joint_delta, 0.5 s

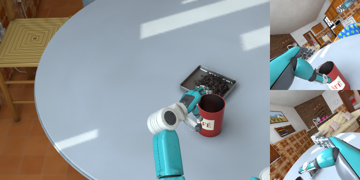R joints 80 34 -11 126 -116 68 -69, 355 -54 310, 13 99 6, 98 -14 11, 63, tips 10 -8 81, 14 69 82, 3 70 83, -8 70 80, -19 69 68. L joints 102 110 -64 101 152 -60 -34, 301 302 187, 37 -56 -74, -73 31 -60, 63, tips 10 7 81, 14 -69 82, 3 -70 83, -8 -70 80, -18 -68 68. Torso joints 142. Camera -475 397 1019, 71 8 -70, 5 -100 -7

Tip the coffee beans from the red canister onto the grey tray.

done
